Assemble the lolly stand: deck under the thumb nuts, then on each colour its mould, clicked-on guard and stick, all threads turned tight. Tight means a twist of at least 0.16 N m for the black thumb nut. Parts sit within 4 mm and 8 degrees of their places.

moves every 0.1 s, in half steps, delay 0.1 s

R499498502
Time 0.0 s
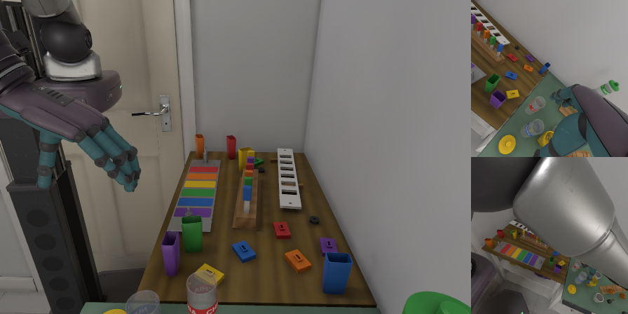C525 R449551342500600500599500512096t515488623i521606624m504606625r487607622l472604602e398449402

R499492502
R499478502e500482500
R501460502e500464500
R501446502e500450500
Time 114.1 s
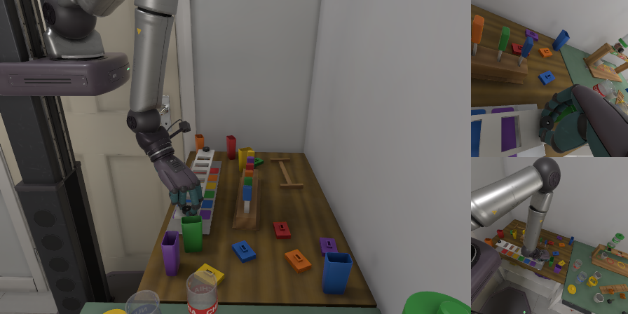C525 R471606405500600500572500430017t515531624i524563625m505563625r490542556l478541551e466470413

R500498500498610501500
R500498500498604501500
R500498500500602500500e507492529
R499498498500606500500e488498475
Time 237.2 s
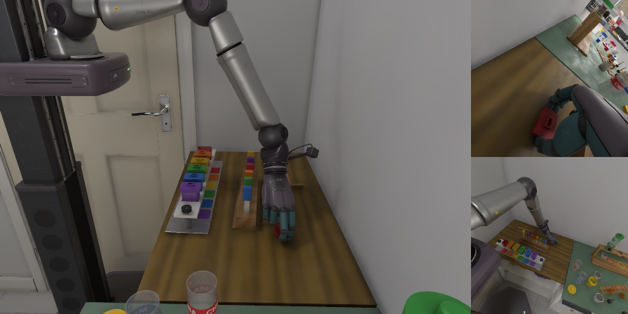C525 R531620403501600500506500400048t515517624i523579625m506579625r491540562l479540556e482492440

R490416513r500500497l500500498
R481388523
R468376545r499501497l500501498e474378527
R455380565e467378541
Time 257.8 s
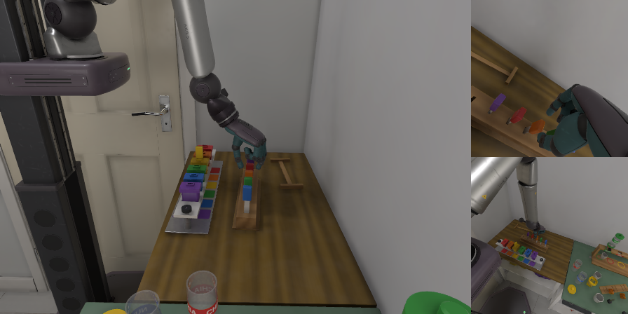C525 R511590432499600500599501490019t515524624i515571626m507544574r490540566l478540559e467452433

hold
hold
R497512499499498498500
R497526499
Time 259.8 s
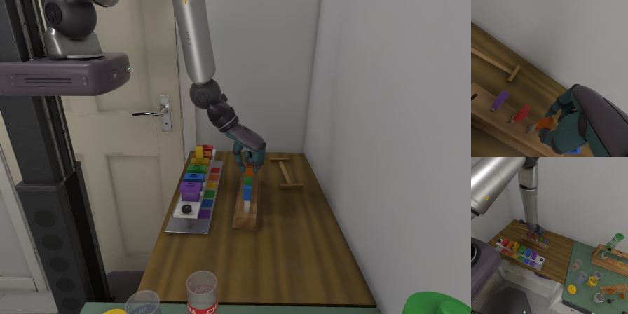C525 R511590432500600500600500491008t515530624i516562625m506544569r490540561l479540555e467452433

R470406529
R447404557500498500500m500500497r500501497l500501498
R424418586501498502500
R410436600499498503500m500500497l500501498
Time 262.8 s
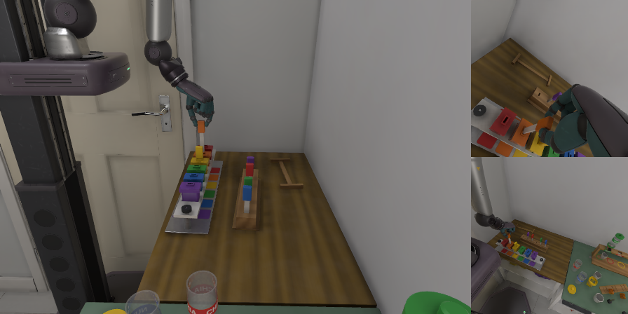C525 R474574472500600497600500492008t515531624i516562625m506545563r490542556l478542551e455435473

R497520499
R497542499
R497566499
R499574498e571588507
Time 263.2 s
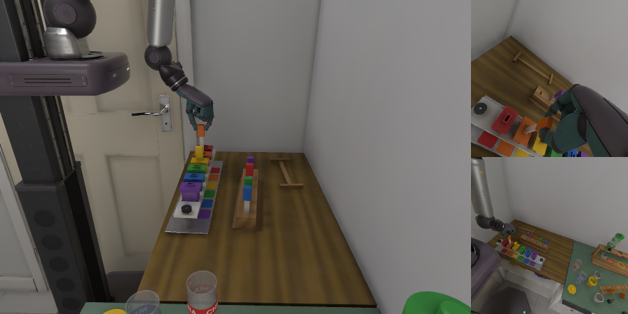C525 R474578472500600497600500492008t515531624i516562625m506545563r490542556l478542551e459439474

R497566499e560582505
R497550499
R497528499
hold
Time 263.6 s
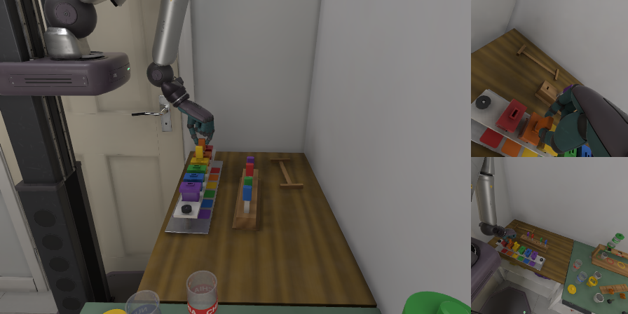C525 R474590472500600497600500492008t515531624i516562625m506545563r490542556l478542551e469453475

hold
hold
Rt501507498i500494498
R499498496t499500500i500499500
Rt500498500i500502500
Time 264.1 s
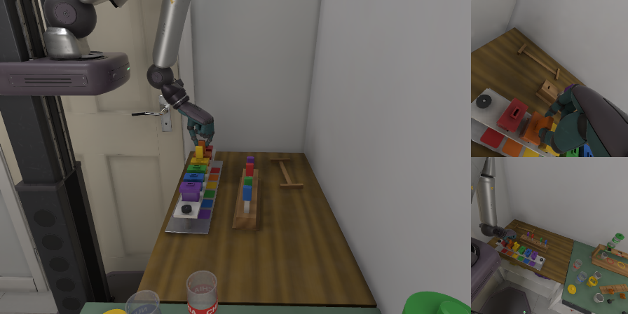C525 R474590472500600497600500492008t515530624i516563625m506545563r490542556l478542551e471455475

R497494497t500496500i501504500
R497478499t500496500i500504500
R501462497t501500500i500500499r500500501
R517448489t500497500i499503500m500499505r500499504l500500503
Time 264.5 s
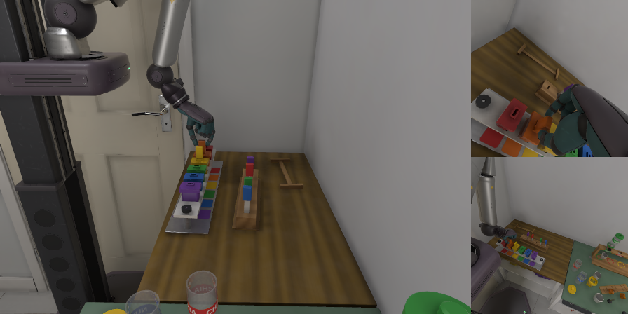C525 R474589472500600497600500492014t515527624i516567625m506545563r490542556l478542551e470453475

R539446478m500498507l501498505
R574460465m500498508r500499507l501497504
R601478452502500499500m500498504l501498504
R619496443504502499500i500501500m500500502r500499504l500499504
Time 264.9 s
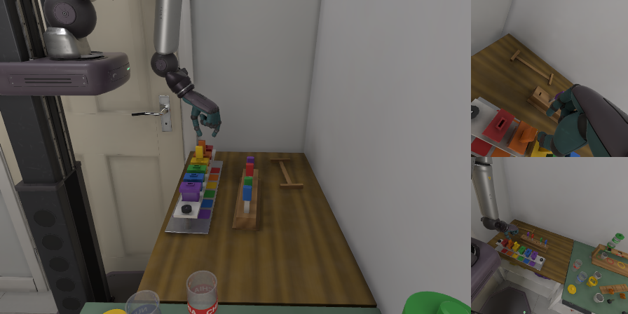C525 R481581469500600497600500492017t515524624i515569625m506543570r490541561l478540556e462442470

R620510438504502500500m500500502r500500502l500500502
R615524442l500500502
R603536449504500499500m500501502
R573542463
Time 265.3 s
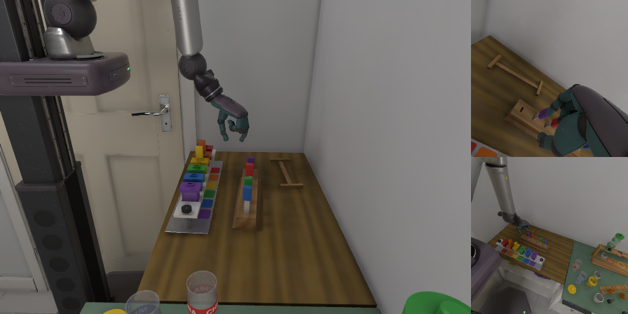C525 R502582459499600499600501491018t515524624i515571625m506542573r490540565l478539559e464443460

R543542477m500501501
R517528489
hold
hold
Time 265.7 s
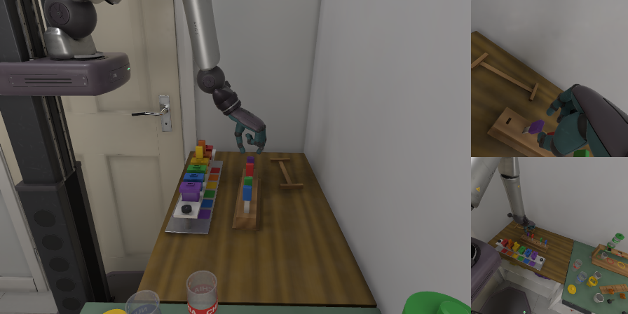C525 R513589454500600500600500492018t515524624i515571625m506543574r490540566l478539560e470451454

hold
hold
hold
R498514501500502500500
R496528501
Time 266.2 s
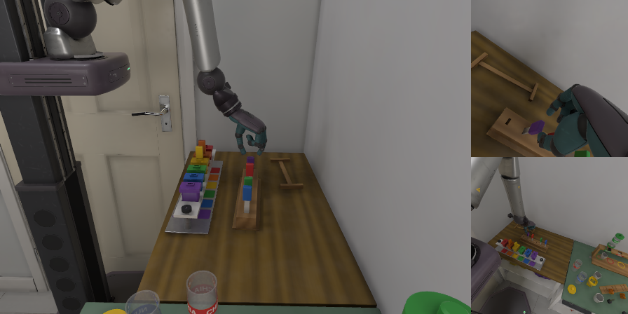C525 R513590454500600500600500491018t515524624i515571625m506543574r490540566l478539560e470451454

R496536501
R497532499
R499520498
R497510499t500505500i499495500
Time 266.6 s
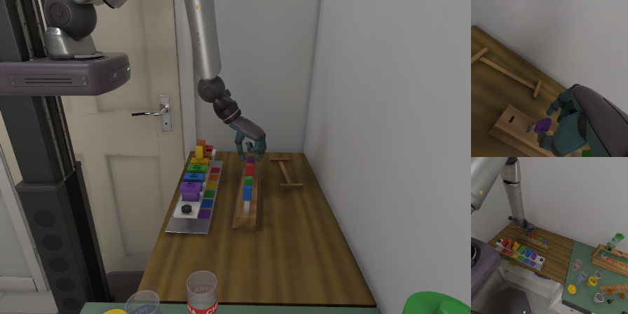C525 R513596455500600500600500491018t515524624i515571625m506543574r490540566l478539560e473456454

R497504499t500501500i500497500
Rt501506499i501494499m500500499r500500499l501500499
Rt500503500i500495500m500500501r500500501l501500500
Rm500500501
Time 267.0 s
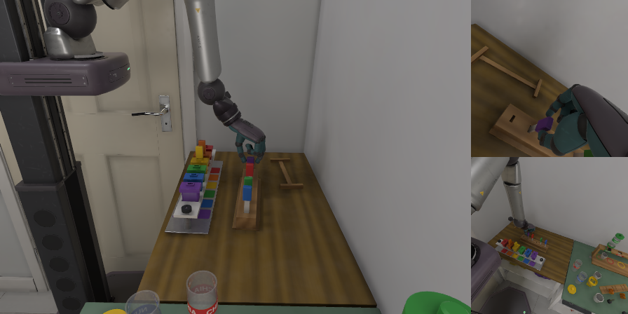C525 R513597455500600500600500491011t515529624i516565625m506543573r490540565l479539559e474458454

Rt500502501r500500501
Rt500501500
Rt500506498i501494498m500500498r500500498l500500499
Rt501511496i502488496m500500497r500500497l500500497
Rt501512496i502487496m500500497l501500497
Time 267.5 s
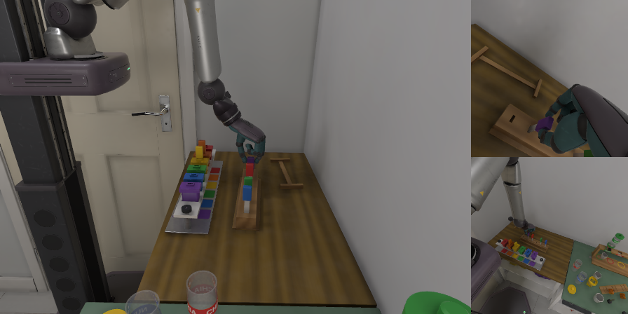C525 R513596455500600500600500491009t515529624i515564625m506543574r490540566l479539560e474458454

R497494499t501513496m500500497r500500497
R497476499t501512497m500500497r500500497l501501497
R497454499i502488496m500500497
R497432497m500500497r500500497l500500498
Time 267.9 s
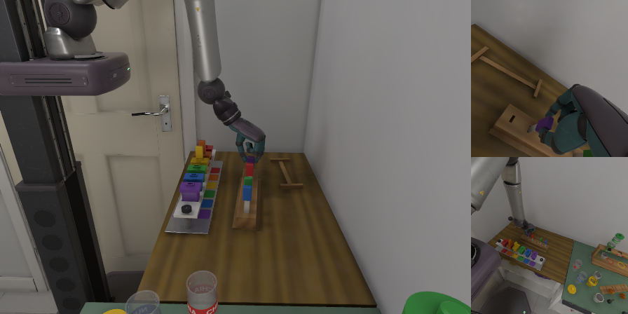C525 R513595455500600500600500491008t515530623i515562625m507543570r490540562l479539556e474457454

R491416493m500500497r500501497l500500498
R468406474
R441404452499498503500m500500497r500501497l500501498
R414418428
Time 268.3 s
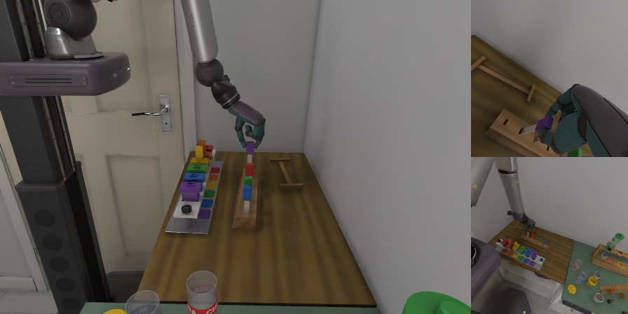C525 R511582453500600500600500491008t515530624i516562625m507544566r490541559l479540553e465444453

R396436414499496503500
R386458407m500501498r500501499l500501499
R383472404499496503500
R384486406499496503500
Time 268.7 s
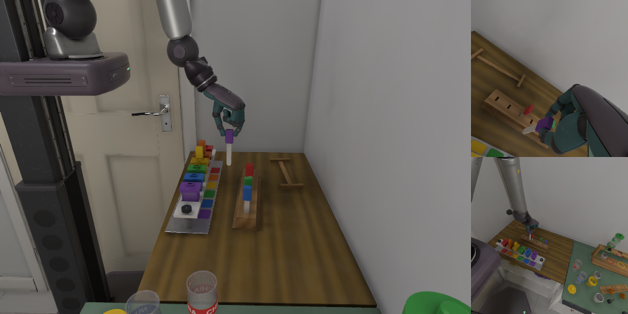C525 R494569439499600499600501492008t515530624i516562625m507544564r490541557l478541552e450431441

R388498411
R412512429500498500500
R439522453500498500500
R470520477
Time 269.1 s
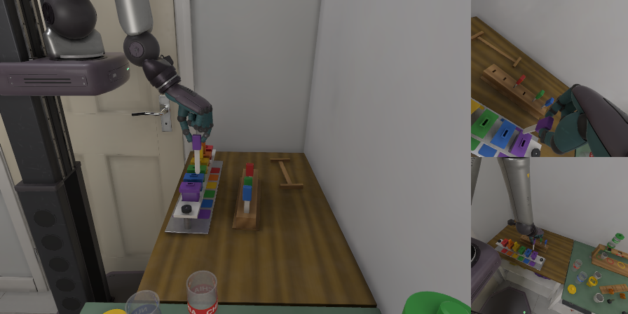C525 R475568423499600498600501494008t515530624i516562625m507545563r490542556l478541551e439429425

hold
hold
hold
hold
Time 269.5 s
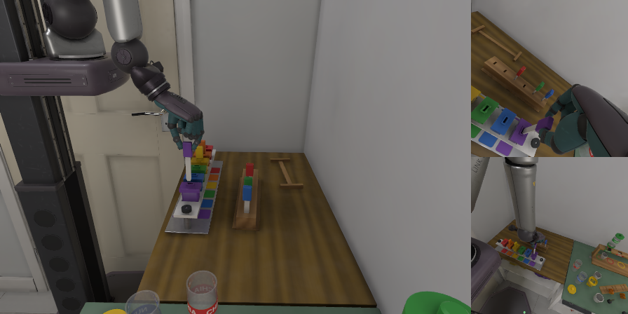C525 R471571420499600498600501495008t515530624i516562625m507545563r490542556l478541551e439431421

hold
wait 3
R498504505497500497500
R498510507496500495500
R498514505496500495500
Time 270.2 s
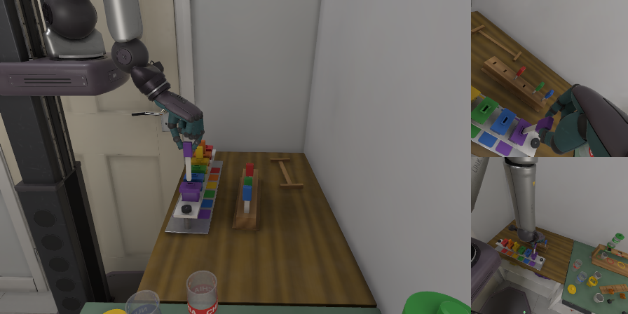C525 R471571420499600498600501495008t515530624i516562625m507545563r490542556l478541551e440431421

R499514503
R497510499
hold
hold
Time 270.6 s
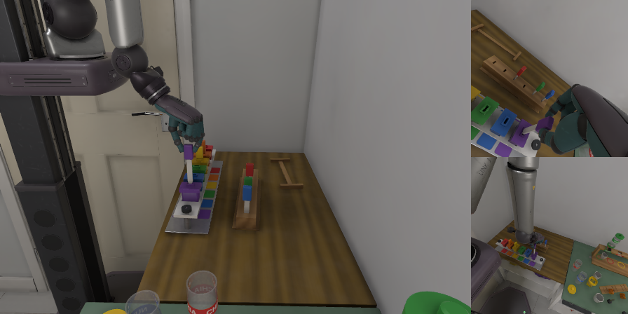C525 R472573421501600496600499495008t515530624i516562625m507545563r490542556l478541551e443434421

hold
hold
R500520500
R498542501
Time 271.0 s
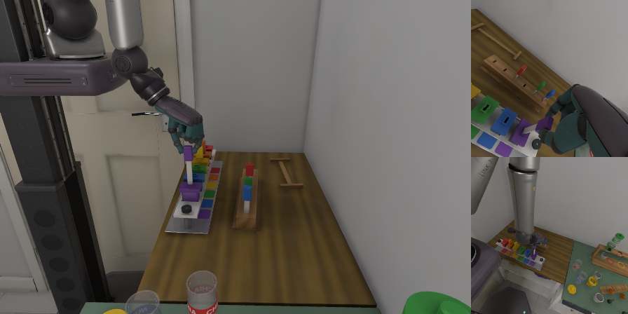C525 R471574421501600496600499495008t515530624i516562625m507545563r490542556l478541551e444435420

R498566501
R498574501
R498566501
R498550501
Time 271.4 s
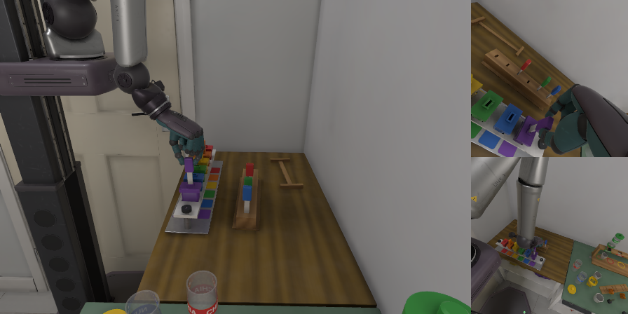C525 R472584421501600496600499495008t515530624i516562625m507545563r490542556l478541551e452445416

R496528501
R496512501
hold
Rt502513496i502489497r499501499
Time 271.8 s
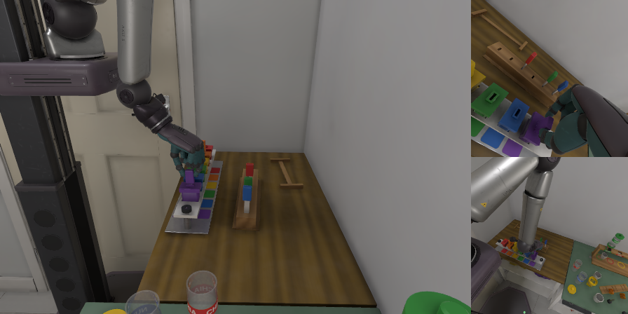C525 R471590421501600496600499495008t515530624i516562625m507545563r490542556l478541551e457453413

hold
Rt501510498i501492498r500501500
Rt500503499i500497499r501500500
R498498501t500498500i500501500
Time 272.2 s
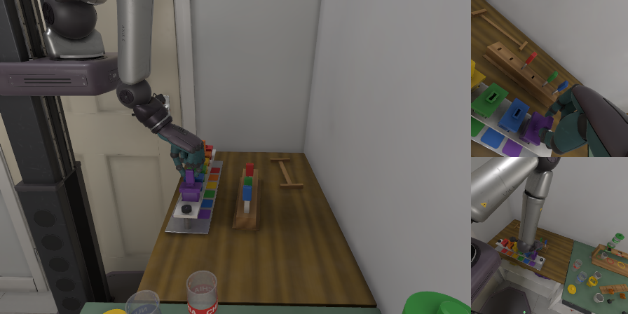C525 R472590421501600496600499495008t515530624i516563625m507545563r490543556l478541551e457453413

Rt500496500i500503500r500499500
R497492499t500496500i500503500
R497474499
R504456499t500497500i500503500m500499504r500500503l500499503
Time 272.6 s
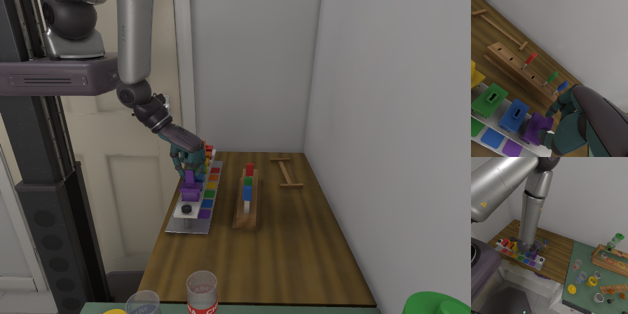C525 R472590421501600496600499495013t515527624i516565625m507545563r490542556l478541551e457453413

R531444492500502500500i500503500m500498507r500499504
R564448483i500503500m500498507r500497504l501498504
R605466472503504501500m500500506r500499505l501499504
R631490466504506500500m499501505r500500504l500500503
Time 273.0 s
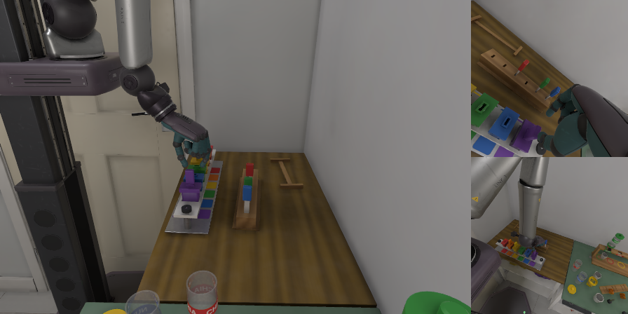C525 R477582420501600496600499494017t515524624i515569625m507542569r490541560l478540554e451443418

R641514464506506500500r500501503l500500503
R632534465504506500500r500500502
R598546475504504500500r500500502
R561548485l500500501
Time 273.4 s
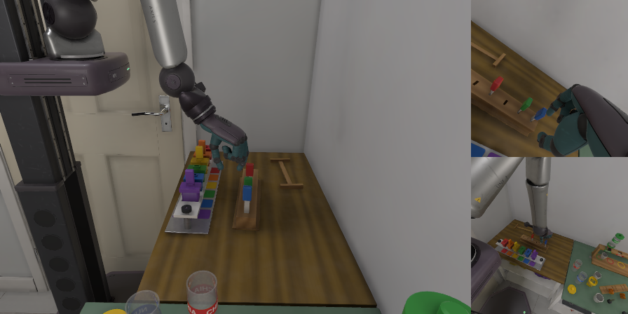C525 R500583413500600499600500491018t515524624i516570625m506543574r490540564l478539558e454446417

R525534492
hold
hold
hold
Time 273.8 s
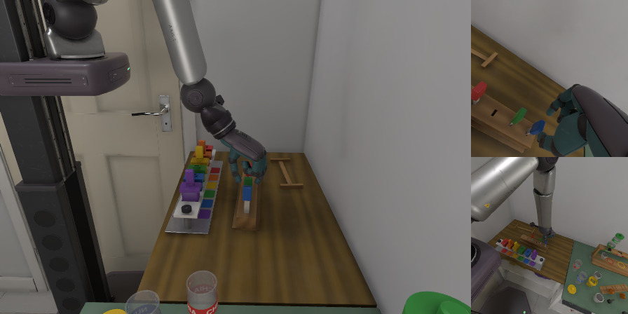C525 R509590411500600500599500490018t515524624i516570625m506543574r490540566l478539559e458453415

R498512501
R498526501
R498534501
R498532501
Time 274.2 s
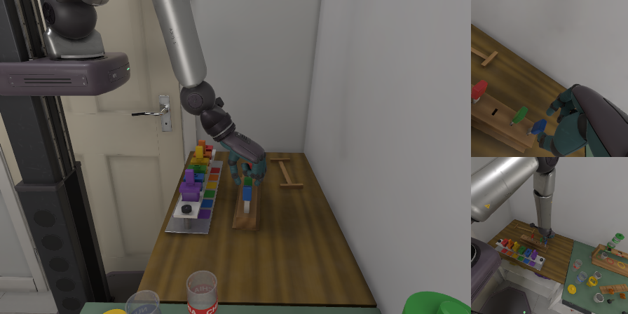C525 R509593411500600500599500490018t515524624i516570625m506543574r490540566l478539559e460456414

R498522501
hold
R498502501
hold
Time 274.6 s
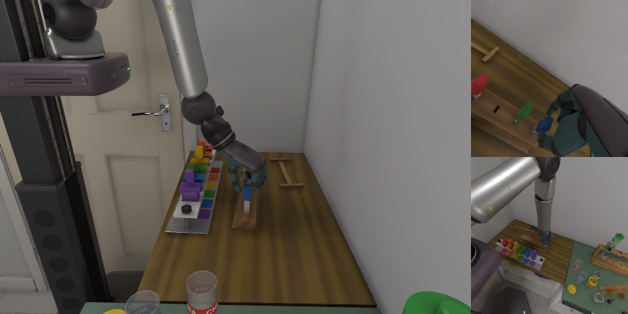C525 R509596411500600500599500490018t515524624i516570625m506543574r490540566l478539559e462459414

Rt500510501i500490501
Rt500502500i500498500
Rt500502500i499497500
Rt500504500i500495500
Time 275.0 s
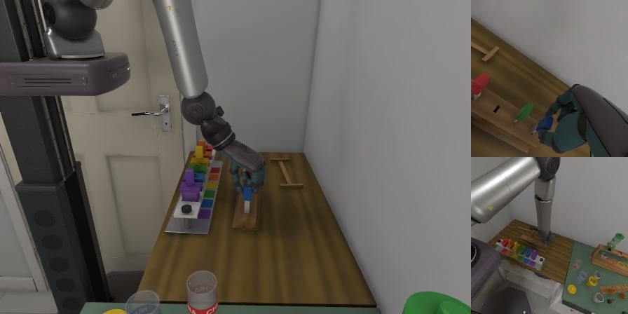C525 R509596411500600500599500490012t515528624i516566625m506543574r490540566l478539559e462459414

Rt500503500i500495500
Rt500504500i500495499
Ri501494498
Rt501510497i502489497m500500498r500500498l501500498
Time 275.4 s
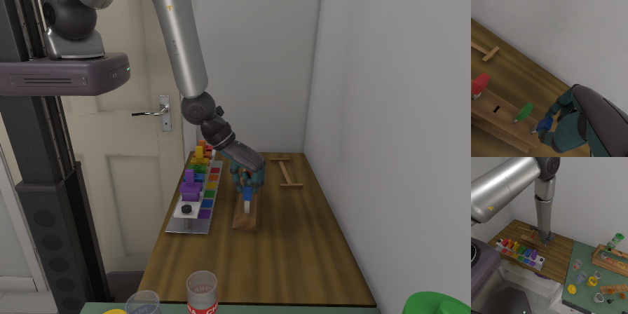C525 R509596411500600500599500490009t515529625i515563626m506543574r490540566l478539559e462459414

Rt501515495i502485495m500500497r500500497
Rl501501497
R497490499t501515495i502485495m500500497r500500497
R497472499t502515496m500500497r500500497l500500498
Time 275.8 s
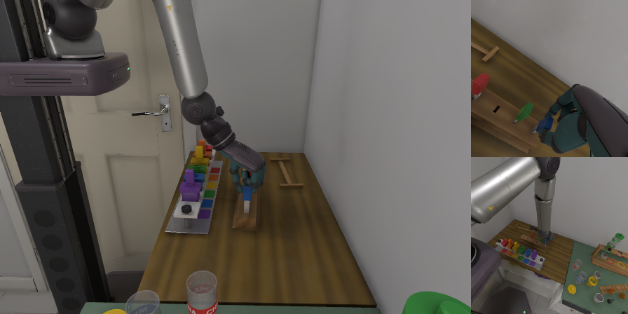C525 R509596411500600500599500490008t515530624i515562625m506544571r490540563l479540556e462459414

R498450501m500500497l500500498
R498434501t502514496m500500497r500500497l500500498
R488420507
R472408517500498500500t501515496m500500497r500501497l500501498
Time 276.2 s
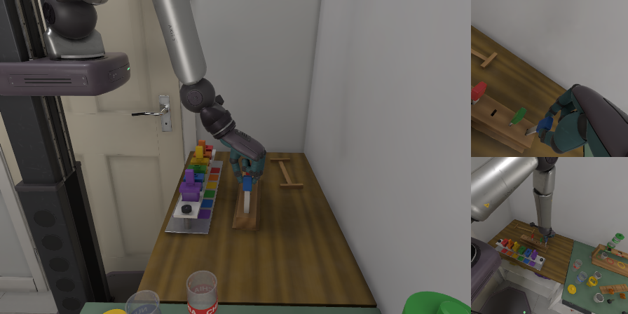C525 R509588411500600500599500490008t515530624i515562625m506544568r491540560l479540554e458453415

R446408532502498499500
R422418548m500500497l500501498
R401436560503496501500r499501499
R391454566503496501500
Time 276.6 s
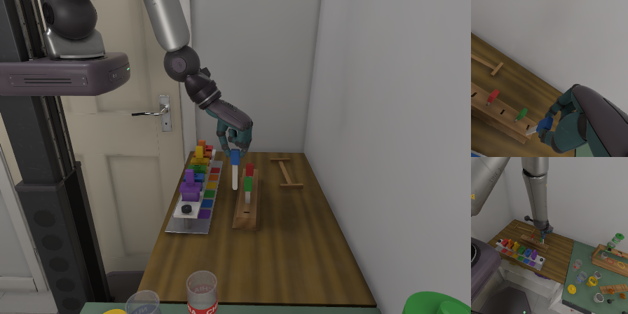C525 R499572417501600501600499491008t515530624i515562625m506544564r491541557l478541552e447438419

R387474568504496500500m500501498r499501499
R389490567504498500500
R406504556
R434518539
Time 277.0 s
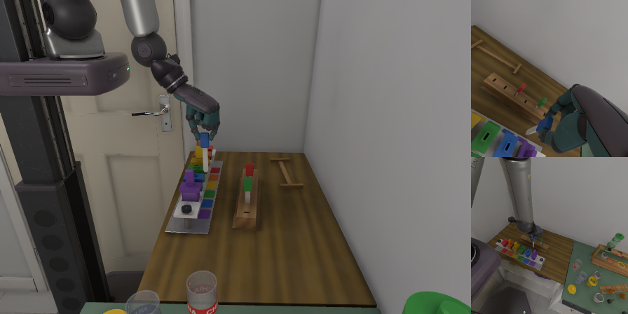C525 R479568429500600503600500493008t515530624i515562625m506545562r490542556l478541551e440429426

R461522522
hold
R493506503501498502500
R498500501
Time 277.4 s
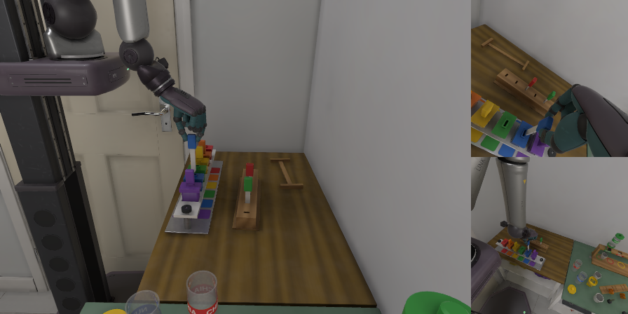C525 R472571433500600503600500493008t515530624i515562625m506545562r490542556l478541551e444432426

hold
hold
R498504501502500499500
R498508501
R498514501
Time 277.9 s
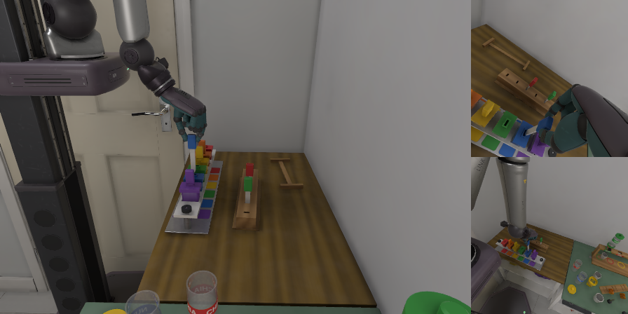C525 R472571434500600503600501494008t515530624i515562625m506545562r490542556l478541551e444432425

R498514501
R498510501
hold
hold
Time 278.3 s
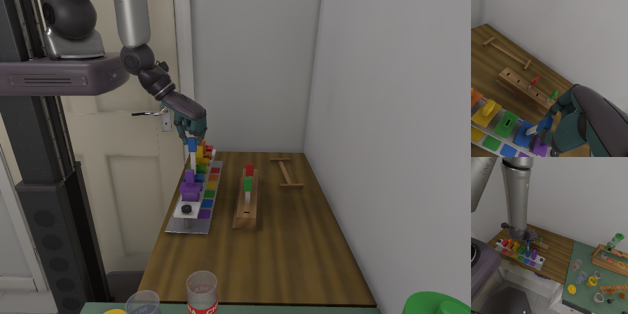C525 R472573434500600504600501494008t515530624i515562625m506545562r490542556l478541551e446434424

hold
R498520501
R498544501
R498566501
R499574498
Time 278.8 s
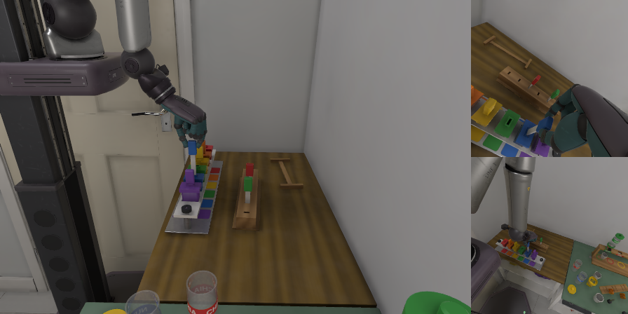C525 R472578434500600504600501494008t515530624i515562625m506545562r490542556l478541551e452442421

R497566499
R497552499
R496528501
R496512501
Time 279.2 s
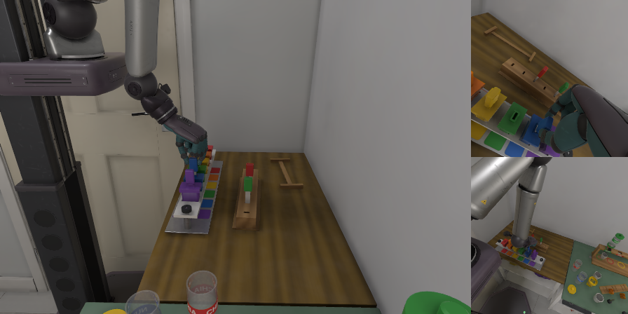C525 R473589434500600504600501494008t515530624i515562625m506545562r490542556l478541551e459452418

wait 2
Rt502511497i502489497
R498498501t501504499i501496499
R498496501t500499500i500501500
R498494501t499497500i499503500
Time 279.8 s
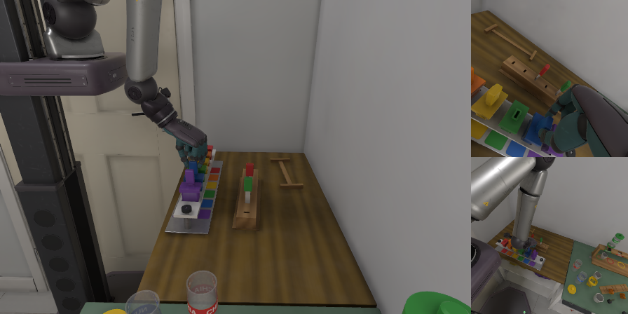C525 R472590434500600504600501493009t515530624i516562626m506545562r490542556l478541551e460453417

R498480501t500495500i500505500
R499464498t500499500i500502500m500500502r500499502l500499502
R513450495t500496500i500505500r500499504l500499504
R534446489500502500500m500499506l500499503
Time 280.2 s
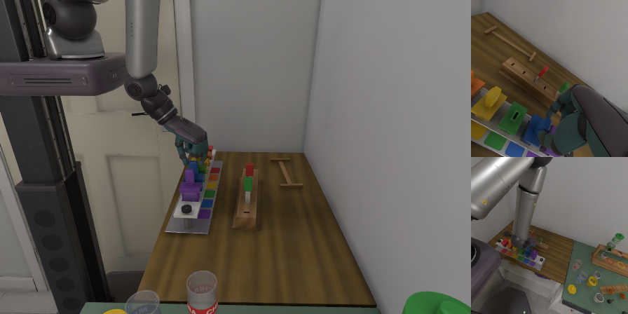C525 R473586434500600504600500494015t515526624i515567626m506545563r490541558l478541552e457447419

R569458479m500499508r500499506l501498503
R599476472497502499500t500499500m500498505l501498503
R617496465496502500500m500499504r500500505
R622510465496502500500m500500502r500500502
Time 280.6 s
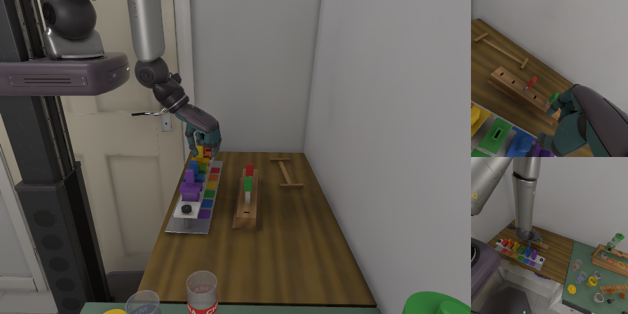C525 R483580431500600504600500493019t515523624i515571626m506543570r490540563l479539556e453441423

R615526466496504500500m500500502r500500502l500500502
R600538470m500500502
R570544477497502499500m500500502
R540540487m500501502l501501501
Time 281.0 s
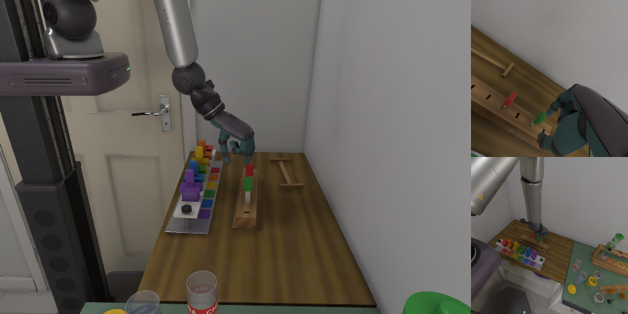C525 R506585424500600501600501491019t515523624i515571626m506543573r490540566l478538559e460449423

R516526496
R504512499
hold
hold
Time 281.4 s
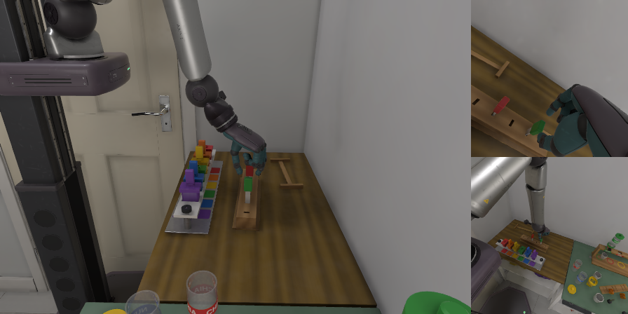C525 R510590423500600501600500491019t515523624i515571626m506543574r490540566l479539560e463452423

hold
R496512501497502499500
R496526501
R498534501500502500500
R499532498500502500500
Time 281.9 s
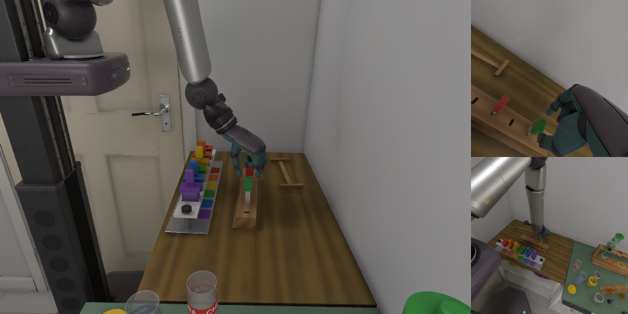C525 R510592423500600500599500490019t515523624i515571626m506543574r490540566l479539560e464454424

R497522499
R497512499t501506500i500494500
Rt501511500
Rt500505500i500493500
